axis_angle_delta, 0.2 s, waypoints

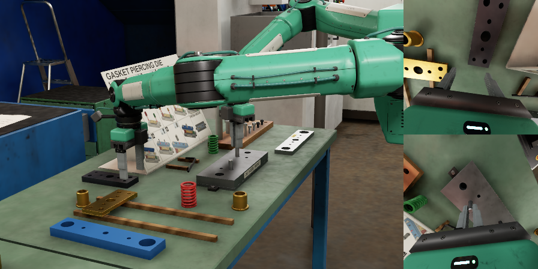R 557 -59 72, 1 0 -100, -87 50 0, 10. L 748 210 53, 0 0 -100, 0 -100 0, 70. Base. Camera -13 1347 513, 42 -87 -26, -90 -43 -3

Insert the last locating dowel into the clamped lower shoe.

right position: 0.0 0.0 0.0; rotation: 0.99 -0.02 -0.15 0.1; gripper: 2.0
left position: 0.0 0.0 0.0
base: 0.0 0.0 0.0
